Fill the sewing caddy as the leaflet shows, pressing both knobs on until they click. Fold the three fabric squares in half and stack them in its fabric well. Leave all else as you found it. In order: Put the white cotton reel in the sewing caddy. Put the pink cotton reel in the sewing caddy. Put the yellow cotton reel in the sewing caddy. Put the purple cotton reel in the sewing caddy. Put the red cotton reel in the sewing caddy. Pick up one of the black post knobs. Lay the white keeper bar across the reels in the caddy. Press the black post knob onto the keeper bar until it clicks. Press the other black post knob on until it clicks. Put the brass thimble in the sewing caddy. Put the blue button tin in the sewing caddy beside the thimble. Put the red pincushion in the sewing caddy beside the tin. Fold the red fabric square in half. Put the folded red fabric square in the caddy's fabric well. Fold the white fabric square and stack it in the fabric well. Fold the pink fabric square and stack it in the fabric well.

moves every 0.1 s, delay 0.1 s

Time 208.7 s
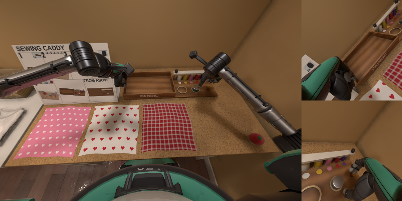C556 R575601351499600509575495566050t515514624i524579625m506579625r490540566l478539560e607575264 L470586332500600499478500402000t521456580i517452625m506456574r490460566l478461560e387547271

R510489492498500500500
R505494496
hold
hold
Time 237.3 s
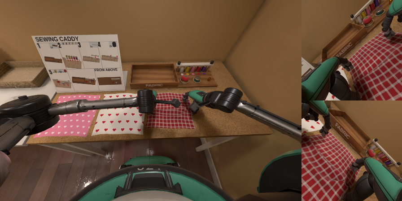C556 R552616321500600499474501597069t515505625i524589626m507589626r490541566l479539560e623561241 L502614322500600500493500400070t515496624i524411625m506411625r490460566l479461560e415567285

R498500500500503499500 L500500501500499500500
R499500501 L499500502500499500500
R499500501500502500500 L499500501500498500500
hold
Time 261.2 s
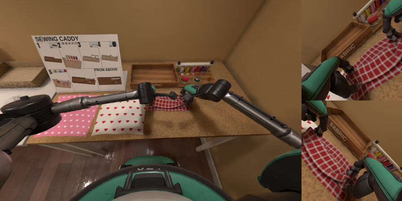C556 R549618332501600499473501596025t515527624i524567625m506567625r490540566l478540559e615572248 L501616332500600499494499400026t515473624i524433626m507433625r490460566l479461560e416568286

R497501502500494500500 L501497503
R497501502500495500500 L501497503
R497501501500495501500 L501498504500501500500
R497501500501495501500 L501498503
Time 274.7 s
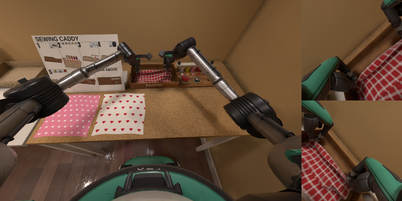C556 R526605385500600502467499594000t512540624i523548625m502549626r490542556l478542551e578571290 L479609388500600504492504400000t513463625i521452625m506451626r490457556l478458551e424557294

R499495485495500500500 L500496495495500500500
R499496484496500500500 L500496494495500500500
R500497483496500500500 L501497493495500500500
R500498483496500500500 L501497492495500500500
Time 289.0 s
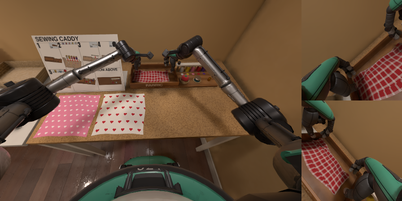C556 R529600379500600507466494594047t515516624i523578625m506578626r490541566l479539560e584574286 L480600383500599515492515401020t515471625i523436625m506436625r490460566l478461559e417558291

R502499479497500500500 L500496469494500500500
R502500483 L500498474495500500500
R501500488498500500500 L500499481496500500500
R500500494 L500500489497500500500
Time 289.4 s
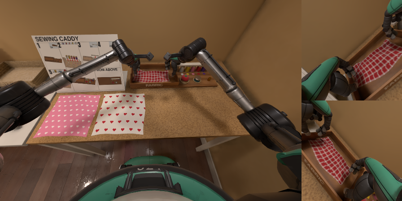C556 R530599371500600503466497594047t515516624i523578625m506578626r490541566l479539560e589575282 L480598371500600507492507401020t515471625i523436625m506436625r490460566l478461559e411558288

R500500498
hold
R500500500
R500500499t500497500i500503500m500502500 L500499499t500502500i500497500m500498500
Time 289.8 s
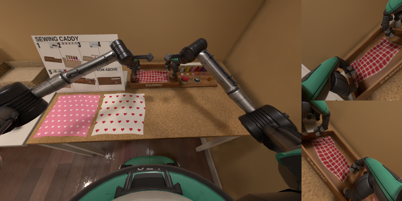C556 R530600369500600502466498594047t515516624i523578625m506578626r490541566l479539560e589575281 L480598368500600505492505400020t515471625i523436625m506436625r490460566l478461559e411558288

R498500492500501500500t500494500i500506500m500505500 L497500492499500500500t500508500i500492500m500492500e494497497
R496501483500503500500 L495501483t500513500i500486500m500487500e487497493
R493501472499505500500 L492501473498501499500t500517500i500483500m500483500
R491502465498505499500e509506488 L489502466497501499500
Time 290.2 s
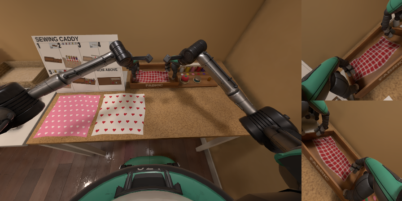C556 R529600365500600502468498595056t515511624i524583625m506582626r490541566l479539560e590576280 L479598364500600504492504400034t515477625i523429625m506428625r490460566l478461559e408557286

R489502463498506499500m500501500 L486501464497501500500
R486503464498506500500 L484503465497501500500
R480505468 L479504468498501500500
R475506471 L474505471
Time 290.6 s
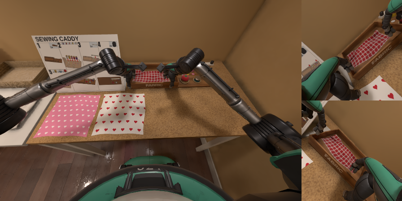C556 R524601350500600500477500597059t515510624i524583625m506583625r490541566l479539560e593580275 L473599350500600501491501400058t515490625i523417625m507416625r490460566l478461559e398558279

R472505474 L470506474
R470506474 L469507475
R469506475 L469506475
R469506475 L469506475
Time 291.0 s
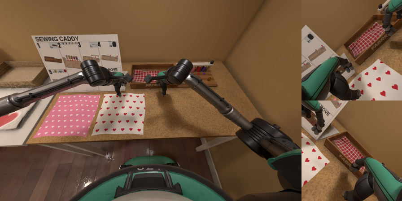C556 R513603338500600499477501597059t515510624i524583625m506584625r490541566l479539560e588584273 L461602338500600500490500400058t515490625i523416625m506416625r490460566l478461559e387555266

R470507475 L469507476
R470508475 L470508476
R471511475 L471510476
R473514476501500500500e484508497 L472514476500500500500
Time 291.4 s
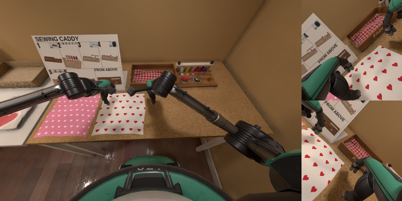C556 R500606328500600499477501597059t515510624i524583625m506584625r490541566l479539560e580588273 L448605327500600500490500400059t515490625i523416625m506416625r490460566l478461559e377548250

R475518477e487507495 L474518477
R479521478501500500500 L477521479501500500500
R487521486 L486521487
R494518494 L494519494
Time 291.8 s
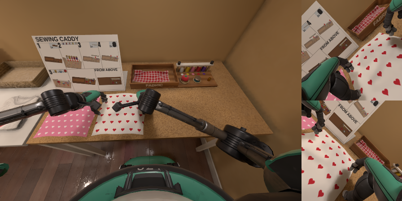C556 R489614318501600501477499597059t515510624i524583625m506584625r490541566l479539560e573592271 L437612318500600501490501400059t515490625i523416625m506416625r490460566l478461559e373540238

R499511499 L499511499
R500504500
L500500500
hold
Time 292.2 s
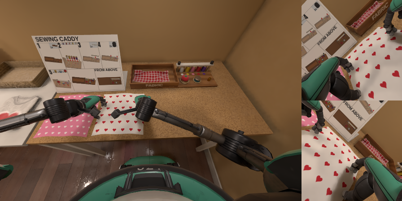C556 R488619316500600501477499597059t515510624i524583625m506584625r490541566l479539560e573593269 L435618316500600502490502400059t515490625i523416625m506416625r490460566l478461559e373540237

hold
hold
R500500500
R499502500 L500503500
R497505500 L500505500
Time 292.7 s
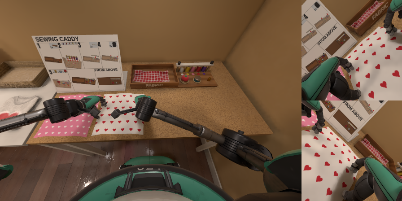C556 R488619316500600501477499597059t515510624i524583625m506584625r490541566l479539560e573593269 L435618317500600502490502400059t515490625i523416625m506416625r490460566l478461559e373540237

R497506500 L500506500
R499505500 L500505500
R500504500 L501504500
R500505500t501501500 L501503500
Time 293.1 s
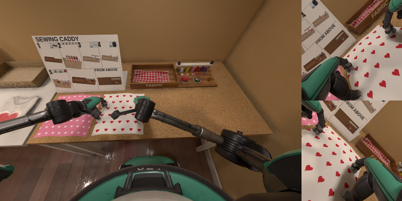C556 R487621316500600501477499597059t514509624i524583625m506584625r490541566l479539560e573594269 L435620317500600502490502400059t515490625i523416625m506416625r490460566l478461559e373541237

R500504500 L500504500
Lt502500500
L499503500
hold
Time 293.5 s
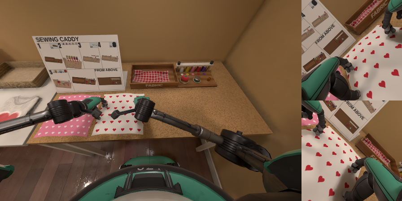C556 R486621316500600501477499597059t514510624i524583625m506584625r490541566l479539560e572594269 L435620317500600501490501400059t514490624i523416625m506416625r490460566l478461559e373542238

R501503500 L499502500t503500500
Rt502501501
hold
R500503500
Rt502501500
Lt503499500
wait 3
R500503500500500500500t503502500 L500503500
L500503500499500500500
R500504500499500499500 Lt503499501
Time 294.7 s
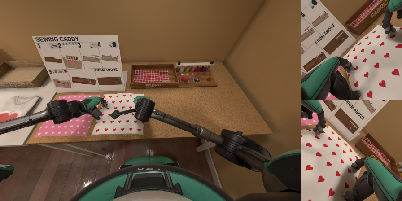C556 R486621316500600500477500597059t514510624i524583625m506584625r490541566l479539560e572594269 L435620317500600501490501400059t514490624i523416625m506416625r490460566l478461559e373542238

L500503500499499500500t503499501
R500503501499500500500m501499500 Li501500500m500500501
R500504500498500500500 L500503500499500500500
hold
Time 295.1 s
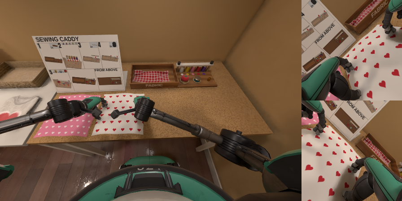C556 R486621317501600500477501597059t515510624i524583625m506584625r490541566l479539560e572594269 L435620317500600500491500400058t515490625i523416625m507416625r490460566l478461559e373542238

R500503500 L500503500499500500500
hold
Lt501499500
Rt499500500
R500504500 Lt500500499
hold
Rt499500500i500501501m500500501 Lm499500501
Lt499500500
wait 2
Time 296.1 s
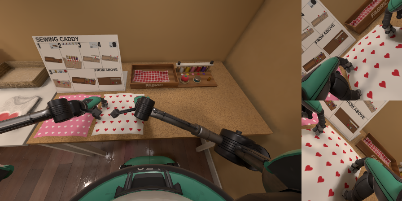C556 R486621317501600499477501597057t516511624i523582626m506583625r490541566l479539560e572594269 L435620317500600500490500400058t516490624i524417625m506417625r490460566l478461559e373542238

Rt499499500i501502500 L499504500t499500500
R501504499500500499500
L499504499500500500500
R500505500499500500500
Li499500500m501499500
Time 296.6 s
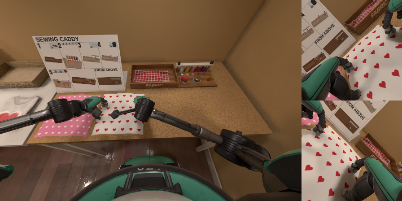C556 R486621317501600500477500597058t515511624i524583626m506584625r490541566l479539560e572594269 L435620317500600501490501400058t515490624i524417625m506417625r490460566l478461559e373542238

Ri500502499 Lm501499500
R500504499
Lt499501501
hold
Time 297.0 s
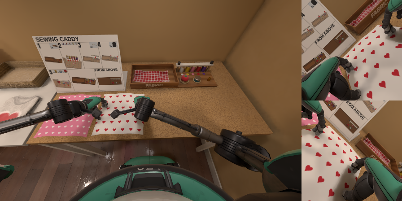C556 R486621317501600500477500597059t515511624i524585625m506583625r490541566l479539560e572594269 L435620317500600501490501400058t516489624i523417625m506417625r490460566l478461559e373542238

Ri500499500
Lt499502500
hold
R500504500t500502500i500497500m500497500 Lt499499500i500503500m500502501
R500504501t500505500i500494500m500495500 L499504501t499496500i500505500m500505500
R500504502 L500504502
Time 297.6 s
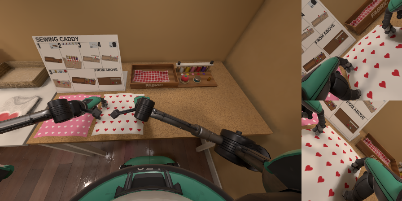C556 R486621317501600500477500597057t515511624i524582625m506583625r490541566l479539560e572594269 L435620317500600500490500400057t516489625i523418625m506417625r490460566l478461559e373542238

R500504503i500495500m500495500 L500504503i500505500m500505500
R500504503i500495500m500495500 L499504503t499500500i500505500m500505500
R500504503m500495500 L499504503t500501500m500505500
R499504504t500501500i500496500m500495500 L500504503i500505500m500505500
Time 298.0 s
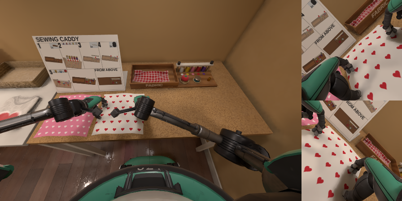C555 R486621318500600500477500597052t515511624i524576625m506580625r490541566l479539560e571594269 L435620318500600500490500400055t515492625i523423625m506421625r490460566l478461559e374543239

R499504504i500496500m500495500 L500503503t499500500i500505500m500505500
R500504503t500501500i500496500m500496500 L499503503t499500500i501505500m500505500
R500504503t500502500i500497500m500496500 L499504503i501505500m500505500
R500504503t500502500i500496500m500496500 L500504503t500499500i500505500m500505500
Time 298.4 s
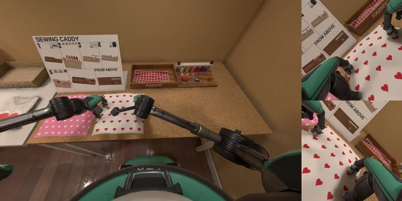C556 R486621319500600500477500597050t515508624i524571625m506575625r490541566l479539560e571593270 L435620320500600501490501400053t515495625i524428625m506426625r490460566l478461559e374543240

R500504504m500496501 L500504503t500499500i500505500m500505500
R500504504t500502500i500497501m500496501 L500504503t500499500i500505500m500505500
R500504503i500497501m500496501 L500504503i500505500m500505500
R500504503i500497500m500496500 L500504502i500504500m500505500
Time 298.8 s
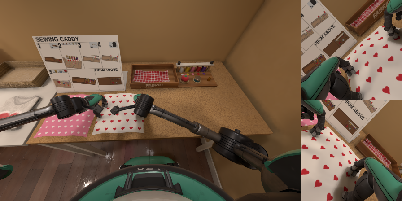C556 R486621320500600500477500597045t515507624i524566625m506569625r490541566l479539560e571593270 L435620321500600501490501400049t515497624i524434625m506432625r490460566l478461559e374544241

R500505503i500496500m500495500 L500504502i500504500m500505500
R500505503i500496500m500495500 L500504502i500504500m500505500
R500504503 L500504502i500504500m500505500
R500504503i500497500m500496500 L500504502i500504500m500505500
